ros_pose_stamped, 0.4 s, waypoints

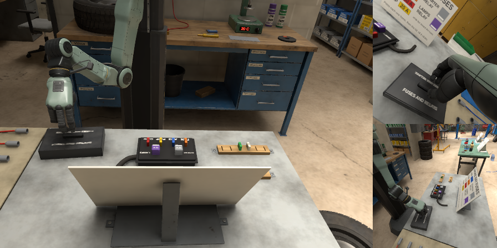R 546 -132 101, 0 0 -100, 97 23 0, 26, tips 20 33 149, 30 79 150, 8 79 150, -13 48 79. Camera 1318 279 665, -83 0 -56, -5 100 7
pose: {position: {x: 0.5459, y: -0.1319, z: 0.1015}, orientation: {x: 0.621, y: 0.784, z: 0.002, w: 0.001}}
gripper: {position: 0.0263}
thumb: {thumb_x: 0.0195, thumb_y: 0.0333, thumb_z: 0.1485}
index: {index_x: 0.0305, index_y: 0.0787, index_z: 0.1499}
middle: {middle_x: 0.0081, middle_y: 0.0787, middle_z: 0.1497}
ring: {ring_x: -0.0134, ring_y: 0.0483, ring_z: 0.0794}

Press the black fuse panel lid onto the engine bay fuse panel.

pose: {position: {x: 0.5455, y: -0.1311, z: 0.0974}, orientation: {x: 0.622, y: 0.783, z: 0.000, w: 0.002}}
gripper: {position: 0.0277}
thumb: {thumb_x: 0.0194, thumb_y: 0.0328, thumb_z: 0.1490}
index: {index_x: 0.0305, index_y: 0.0795, index_z: 0.1499}
middle: {middle_x: 0.0078, middle_y: 0.0802, middle_z: 0.1496}
